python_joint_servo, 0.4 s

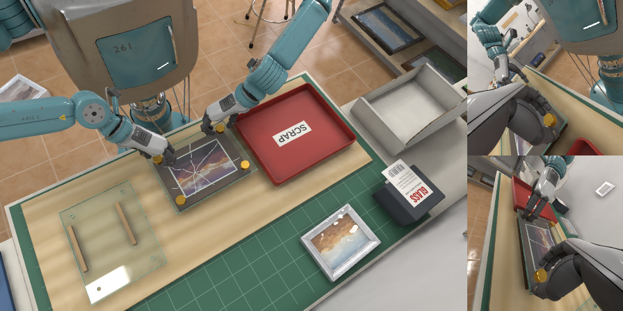R joints 109 44 -118 133 49 -47 62, 399 -89 64, -1 -1 -100, 71 71 -1, 35, tips 15 22 124, 24 72 126, 7 72 126. L joints 108 43 -115 112 120 -43 -52, 398 102 65, 0 1 -100, 21 98 1, 35, tips 15 -22 124, 24 -72 125, 7 -72 126. Torso joints 287. Base. Camera 770 -130 768, -35 28 -89, 51 86 6
right.servo_j([1.909, 0.772, -2.053, 2.324, 0.853, -0.821, 1.075])
right.gripper.move(0.035)
right.move_thumb(0.015, 0.022, 0.124)
right.move_index(0.024, 0.072, 0.126)
right.move_middle(0.007, 0.072, 0.126)
left.servo_j([1.888, 0.758, -2.015, 1.957, 2.096, -0.750, -0.908])
left.gripper.move(0.035)
left.move_thumb(0.015, -0.022, 0.124)
left.move_index(0.024, -0.072, 0.125)
left.move_middle(0.007, -0.072, 0.126)
torso.move(0.287)
base.move(0.000, 0.000, 0.000)

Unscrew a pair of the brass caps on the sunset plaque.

right.servo_j([1.774, 0.525, -1.895, 2.368, 0.793, -1.553, 1.954])
left.servo_j([1.760, 0.516, -1.848, 1.618, 2.262, -1.345, -1.690])
left.move_thumb(0.014, -0.022, 0.124)
